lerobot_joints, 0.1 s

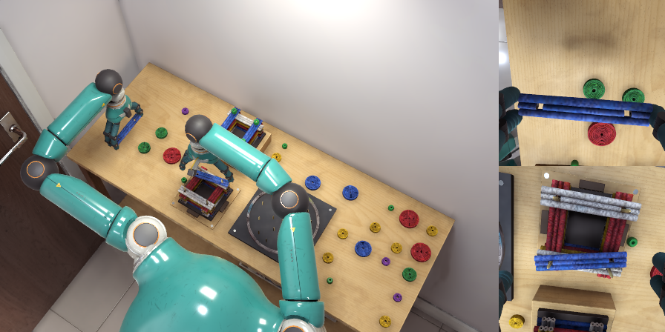R joints 145 2 -73 57 107 -96 -14, 379 247 137, 1 1 -100, -22 97 0, 126, tips 0 -74 145, 12 72 146, -12 73 146. L joints 120 124 -80 103 -73 99 7, 368 541 132, -1 1 -100, 100 1 -1, 115, tips 0 68 145, 12 -64 147, -12 -64 147. Torso joints 343. Base. Camera -199 -310 1612, 39 27 -88, 54 -84 -2
{"right_j1.pos": 145.4, "right_j2.pos": 1.7, "right_j3.pos": -72.8, "right_j4.pos": 57.4, "right_j5.pos": 107.5, "right_j6.pos": -95.7, "right_j7.pos": -14.3, "right_grip.pos": 100, "right_thumb_x.pos": 0.0, "right_thumb_y.pos": -74.2, "right_thumb_z.pos": 145.4, "right_index_x.pos": 11.5, "right_index_y.pos": 72.4, "right_index_z.pos": 146.4, "right_middle_x.pos": -11.5, "right_middle_y.pos": 72.7, "right_middle_z.pos": 146.1, "left_j1.pos": 119.9, "left_j2.pos": 124.4, "left_j3.pos": -80.4, "left_j4.pos": 102.6, "left_j5.pos": -73.1, "left_j6.pos": 99.4, "left_j7.pos": 7.0, "left_grip.pos": 91, "left_thumb_x.pos": 0.0, "left_thumb_y.pos": 67.6, "left_thumb_z.pos": 145.5, "left_index_x.pos": 11.5, "left_index_y.pos": -64.3, "left_index_z.pos": 146.8, "left_middle_x.pos": -11.5, "left_middle_y.pos": -64.3, "left_middle_z.pos": 146.5, "t1.pos": 343.0, "forward.pos": 0.0, "left.pos": 0.0, "turn_left.pos": 0.0}

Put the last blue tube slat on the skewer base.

{"right_j1.pos": 143.5, "right_j2.pos": 1.4, "right_j3.pos": -73.7, "right_j4.pos": 57.7, "right_j5.pos": 106.1, "right_j6.pos": -94.4, "right_j7.pos": -14.6, "right_grip.pos": 100, "right_thumb_x.pos": 0.0, "right_thumb_y.pos": -74.1, "right_thumb_z.pos": 145.4, "right_index_x.pos": 11.5, "right_index_y.pos": 72.3, "right_index_z.pos": 146.5, "right_middle_x.pos": -11.5, "right_middle_y.pos": 73.3, "right_middle_z.pos": 146.2, "left_j1.pos": 119.9, "left_j2.pos": 124.4, "left_j3.pos": -80.4, "left_j4.pos": 102.6, "left_j5.pos": -73.2, "left_j6.pos": 99.4, "left_j7.pos": 7.0, "left_grip.pos": 79, "left_thumb_x.pos": 0.0, "left_thumb_y.pos": 57.6, "left_thumb_z.pos": 147.9, "left_index_x.pos": 11.5, "left_index_y.pos": -56.0, "left_index_z.pos": 148.6, "left_middle_x.pos": -11.5, "left_middle_y.pos": -57.1, "left_middle_z.pos": 147.8, "t1.pos": 343.0, "forward.pos": 0.0, "left.pos": 0.1, "turn_left.pos": 0.0}
